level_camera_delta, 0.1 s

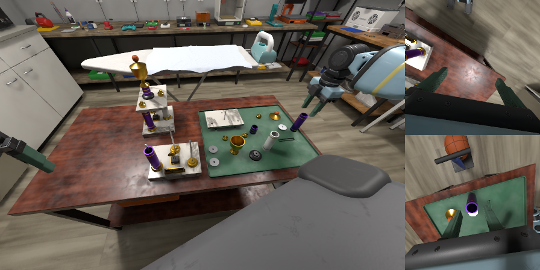R 464 373 468, 0 100 0, 7 0 -100, 48. L -386 262 111, 0 100 0, -90 0 -44, 110. Base. Head -26 49. Camera 508, 0 76 65, 100 0 0

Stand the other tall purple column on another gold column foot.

R501501500501500500500 L500500500 B500500500
